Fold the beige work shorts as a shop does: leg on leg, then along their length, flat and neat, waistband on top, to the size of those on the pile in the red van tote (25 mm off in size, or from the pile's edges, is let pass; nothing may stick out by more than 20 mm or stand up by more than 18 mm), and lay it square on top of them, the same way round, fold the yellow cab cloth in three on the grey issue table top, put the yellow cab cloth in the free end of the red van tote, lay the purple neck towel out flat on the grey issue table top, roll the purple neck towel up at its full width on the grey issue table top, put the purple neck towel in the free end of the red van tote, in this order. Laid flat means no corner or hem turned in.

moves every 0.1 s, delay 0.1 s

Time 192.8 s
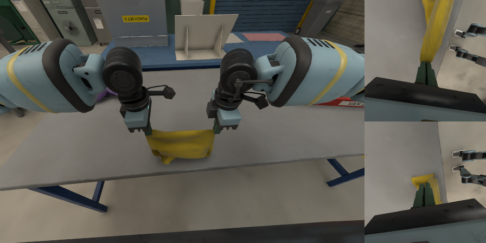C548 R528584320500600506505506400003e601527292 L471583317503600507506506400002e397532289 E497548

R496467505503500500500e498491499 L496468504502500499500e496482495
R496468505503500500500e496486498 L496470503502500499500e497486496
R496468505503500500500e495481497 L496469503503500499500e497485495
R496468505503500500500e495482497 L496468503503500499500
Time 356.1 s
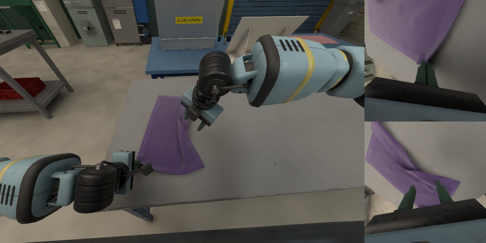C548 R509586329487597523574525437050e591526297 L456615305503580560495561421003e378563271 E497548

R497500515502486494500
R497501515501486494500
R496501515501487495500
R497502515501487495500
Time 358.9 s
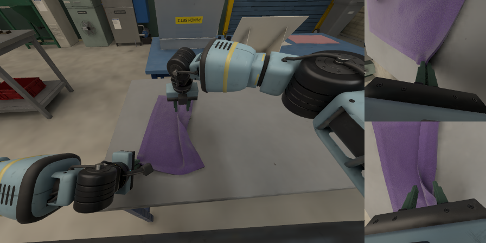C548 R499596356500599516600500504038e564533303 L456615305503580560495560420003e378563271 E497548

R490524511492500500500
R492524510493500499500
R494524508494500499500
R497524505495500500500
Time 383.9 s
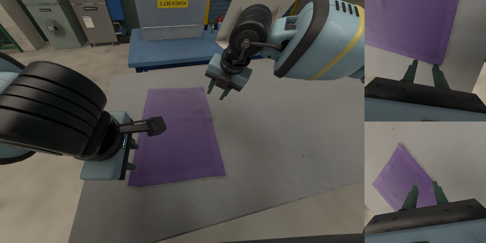C548 R529569345493595531586522453038e600524290 L468573289500596527501527404038e392531283 E497548

R494499474494509495500 L505501497497499500500
R494500474494510496500 L505500497497499500500
R494501474495511497500 L504500498497499500500
R494500474496512499500 L504500498497498500500
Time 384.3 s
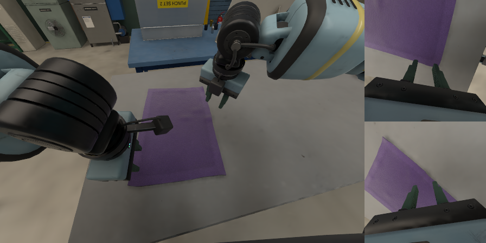C548 R526568334503597523579512440038e596521291 L470573288500597523502523403038e395531285 E497548

R494500474496513501500e497495500 L504501497497499500500
R494501474496514502500e498493499 L504501497497499500500
R494501474496515502500e498497500 L503501498497500500500
R494501474496515503500e499499500 L503502498497500500500
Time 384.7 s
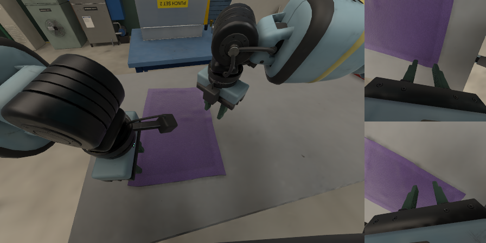C548 R524569323505598517565509425038e594519291 L472573287499598519504519402038e397532286 E497548

R494502475497514503500 L503503497496500500500
R495502476497514502500 L503504497496500500500
R495503476497514502500 L503505498497500500500
R495503477497514502500 L502506498497500500500
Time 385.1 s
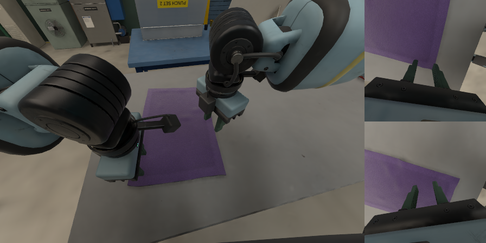C548 R521569312505599512548508412038e594518291 L473575286499599513503513401038e398533287 E497548

R496503478497513502500 L502506498497500500500
R496503479497513502500 L503506498497500500500
R496503480497513502500 L503506498497500500500
R496503481497512502500 L502507498
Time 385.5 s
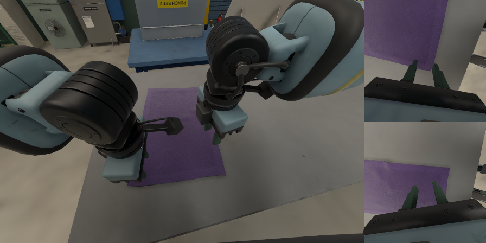C548 R519570302504600507529505404038e594518291 L474577285499600509503509400038e399534287 E497548

R496504482497511502500e500499500 L501507499498500499500
R496505483497511502500e500499500 L501507499497500499500
R496504485497511502500e499499500 L501506499497500500500
R497505485498510502500 L501506498498500500500
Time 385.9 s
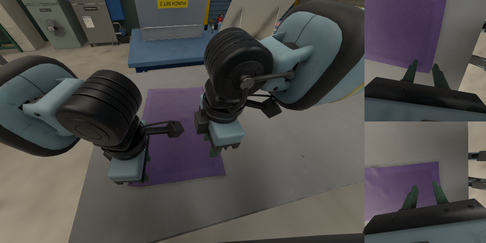C548 R517573295502600502512502401038e593518291 L475581285500600505504505400038e399537288 E497548

R498507487499506501500 L501506498498500500500
R498511488499503501500 L501506499498500500500
R498516490 L501505499498500500500
R498520491 L500504499
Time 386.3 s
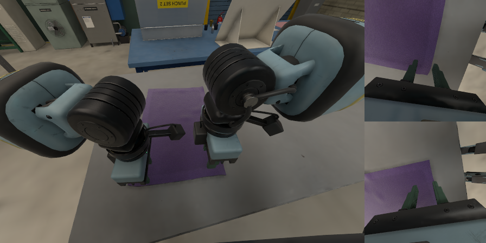C548 R516576290500600500504500400038e593519292 L475583284500600502504502400038e400539288 E497548

R498521493 L500504499499500500500
R499518493 L500503499499500500500
R500510496 L500502500499500500500
R500504499
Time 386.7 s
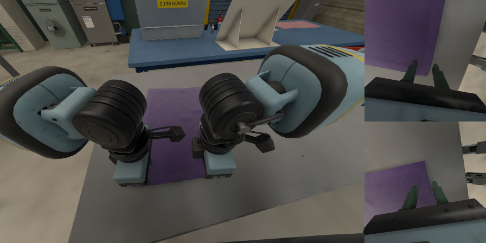C548 R515584287500600500504500400038e592523293 L475584284500600501504501400038e400540288 E497548

hold
R500500500
L500501500
R501503502501500500500 L501504498501500500500
R502508503502500500500e502501500 L502508497502500500500
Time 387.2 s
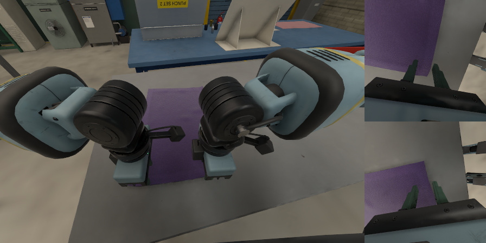C548 R515585287500600500504500400038e592524293 L475585284500600500504500400038e400540288 E497548

R502513503502500500500e500501500 L502512498502500500500
R501515503502500500500e500504502 L502515498502500500500
R500515502502500500500 L501515499502500500500
R500512501 L500512500
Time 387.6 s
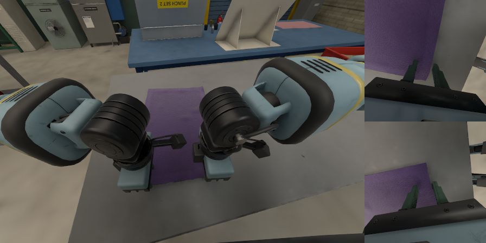C548 R516590288500600503504503400038e592525294 L476589283500600503504503400038e401543288 E497548

R500508500 L500508500
hold
hold
R500505498500500500497 L500503499499500500497
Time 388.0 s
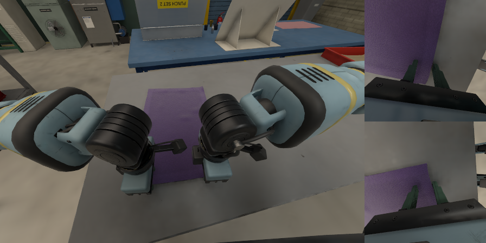C548 R516592288500600504504504400038e592527294 L476592283500600505504505400038e401545288 E497548

R500505497 L500503498
R500505497500500500497 L500503497499500500497
R501505496499500500497 L500503497
R501505496499500499497 L499503497499500500497
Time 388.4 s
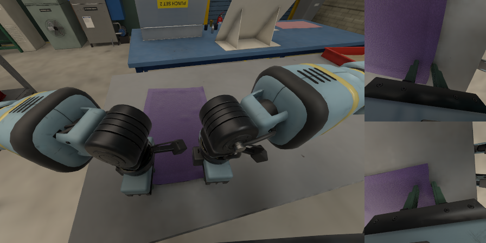C548 R516592288499600505503505400033e592527294 L476592283500600505504505400033e401545288 E497548

R500505496500500499497 L499503496
R500505495500500499497 L500503496499500500497
R501505495499500500497 L500503497
R501505496499500500497 L500503497498500500497
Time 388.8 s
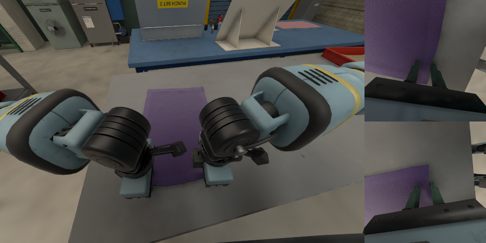C548 R516592286500600505503505400027e592526294 L476592281500600506504506400029e401545288 E497548

R501504496 L500503497
R501504495499500499497 L500503497499501501497
R501504495 L500503496
R501504495498499500497 L500503496499500500497
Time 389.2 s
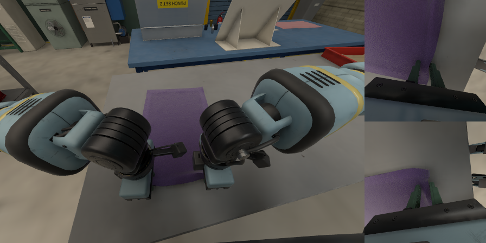C548 R516592285500600505503505400023e591526294 L476592281500600505504505400025e401545288 E497548

R501504495
R501504495499500500497 L499503497498500500497
R501504495 L499503496
R501505496499500499497 L500503496499500500497
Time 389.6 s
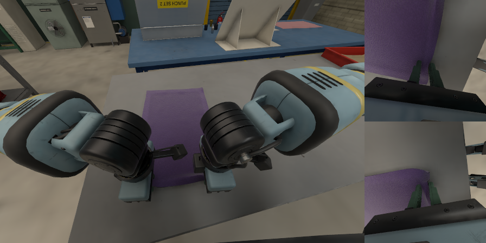C548 R516592284499600505504505400019e591526294 L476592280500600505504505400021e401545288 E497548

R501504496 L500503497
R501504496498500500497 L500504498499500500497
hold
R501505499499500500497 L499503499499500501497
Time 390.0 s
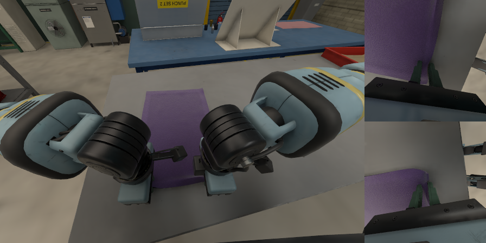C548 R516592283500600505504505400016e591526294 L476592279500600505504505400018e401545288 E497548

R501505499
R501504499499500499497 L499504499499500500497
hold
R501505499498500500497 L499503499499500500497
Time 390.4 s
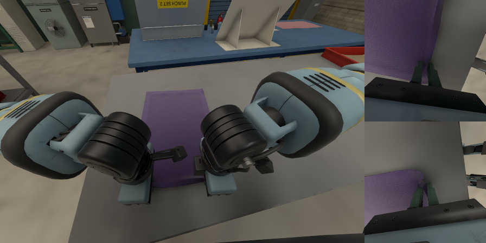C548 R516592283499600506504506400013e591526294 L476592279500600505504505400015e401545288 E497548

hold
R501505499499500499497 L500504499498500501497
R501505499499500499495 L499504499498500501493
L499503499499501501494
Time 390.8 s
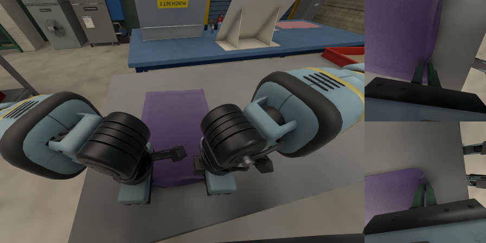C548 R516592283499600505504505400008e591527294 L476592279500600505504505400012e401545288 E497548

R501504498
L499503499499500500500
R501503499
L499502499
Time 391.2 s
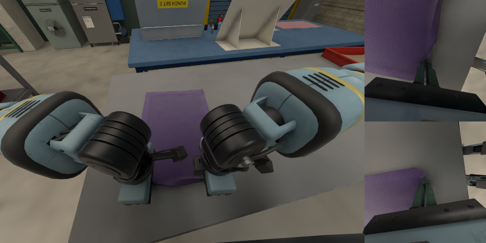C548 R516592282499600505504505400006e591527294 L476592279500600505504505400006e401545288 E497548

R501503499499500500490
hold
hold
hold
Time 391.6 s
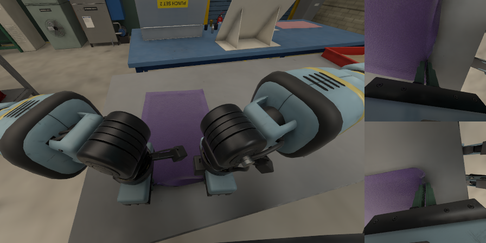C548 R516592282499600505504505400006e591527294 L476592279500600505504504400006e401545288 E497548

hold
R501499499497500499500 L499498500497500501500
R501494499494500499500 L499493500494500501500
R501490500492500499500 L500488501492500500500
R501488501491500499500 L500486502491500499490
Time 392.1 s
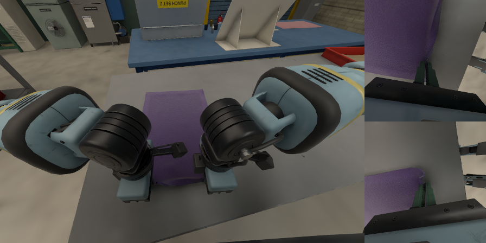C548 R516590282500600499504499400005e592526294 L476590278500600499504499400006e401544288 E497548

R500487502490500499500 L499487503490500500500
R500489503488500499500 L499489505488500500500e499496500
R500490505486500499500 L499490508486500499500
R500491507485500499500 L499490511485500499500
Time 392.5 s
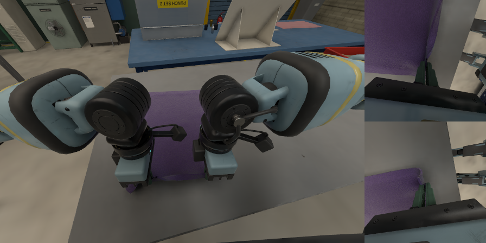C548 R516585283500599483504483402005e593527294 L476584280501598483504483402005e401543288 E497548

R500492509484500499500e496505502 L499492512484500500500
R500494510483500499500 L499494513484500500500
R500498511483500498500 L499498513484500500500e507500503
R500501511484500498500 L499501513484500500500e508496504
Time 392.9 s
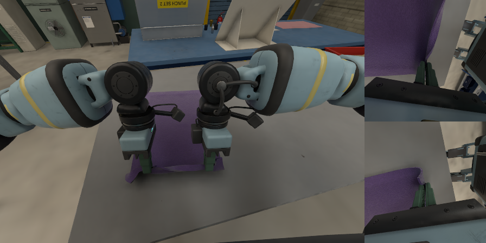C548 R516582287501592460504460408005e592530295 L476581285502592460503460408005e402544289 E497548

R500504511485500499500 L499504513484500500500e509500504
R500506510485500499500 L499506513485500500500e510502504
R500507509486500498500 L499508512486500500500e510500504
R500507508487500499500 L499508511487500500500e511503504
